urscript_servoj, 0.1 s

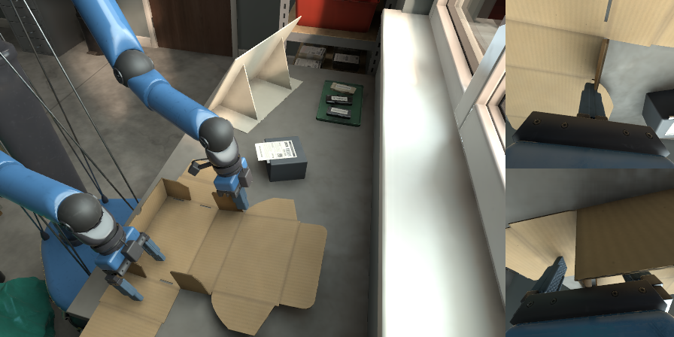R joints -2 4 90 5 -68 -10, 552 -182 20, 43 9 -90, -19 98 0, 92. L joints -16 33 58 -6 -78 26, 658 75 64, 25 4 -97, -17 99 -1, 0. Torso joints 694. Base. Camera 939 -391 738, -34 62 -71, 88 48 0
servoj([-0.0344, 0.0615, 1.5693, 0.0790, -1.1891, -0.1700]) # right
rq_move(6) # right
servoj([-0.2776, 0.5692, 1.0166, -0.1053, -1.3573, 0.4564]) # left
rq_move(255) # left
set_torso([0.694])
set_base([0.000, 0.000, 0.0000])

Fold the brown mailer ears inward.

servoj([-0.0280, 0.0532, 1.5402, 0.0836, -1.1439, -0.1729]) # right
servoj([-0.2964, 0.5160, 1.1673, -0.1205, -1.4443, 0.4647]) # left
set_base([0.000, 0.000, 0.0002])
